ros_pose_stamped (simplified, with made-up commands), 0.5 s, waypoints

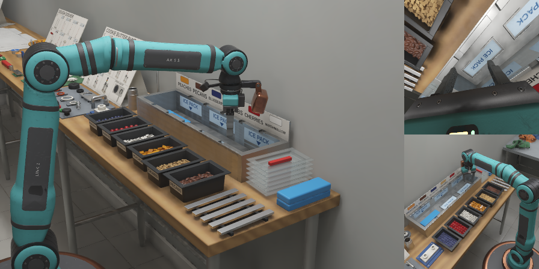R 523 453 132, -1 0 -100, -40 92 1, 70. Camera 1153 -1058 782, -40 83 -38, 90 43 -1
pose: {position: {x: 0.5230, y: 0.4531, z: 0.1322}, orientation: {x: 0.204, y: -0.979, z: -0.002, w: 0.002}}
gripper: {position: 0.0704}

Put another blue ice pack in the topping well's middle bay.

pose: {position: {x: 0.6993, y: 0.3282, z: 0.1406}, orientation: {x: 0.419, y: -0.908, z: 0.001, w: 0.002}}
